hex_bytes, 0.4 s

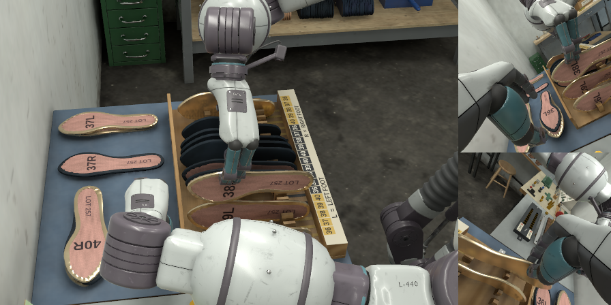R 11 809 879, -14 99 -4, 13 -2 -99, 3, tips 21 45 153, 30 67 155, 6 69 154. L -119 823 746, -4 94 34, 12 34 -93, 66, tips 21 -15 153, 30 -101 155, 6 -101 154. Base. Camera 993, 0 66 75, 100 -1 0

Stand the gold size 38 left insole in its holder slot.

86181C8307F06F886BFFF8008008008008008008008008008008008008008008006358048238008017CF8007FF7DA801800800800
